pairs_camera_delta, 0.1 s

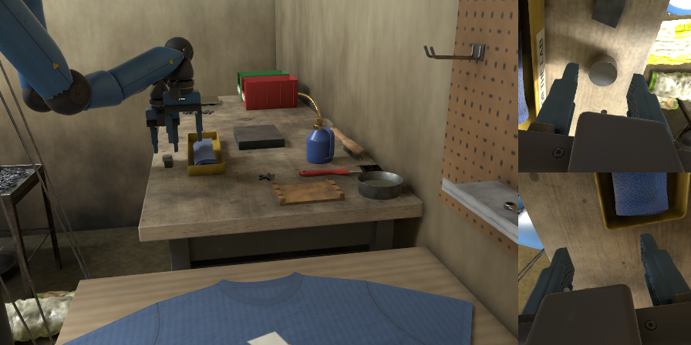R -199 -96 1304, 3 94 33, 99 -7 12, 66. L -281 -74 1461, 3 95 33, -99 7 -12, 49. Base. Camera 450, -3 -94 -33

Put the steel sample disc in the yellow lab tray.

R: position x=+0 y=+0 z=+0 | L: position x=+0 y=+18 z=+6 rotation rx=+0.0 ry=+0.0 rz=-0.1 | base forward=+0 left=+0 turn_left=+0.0
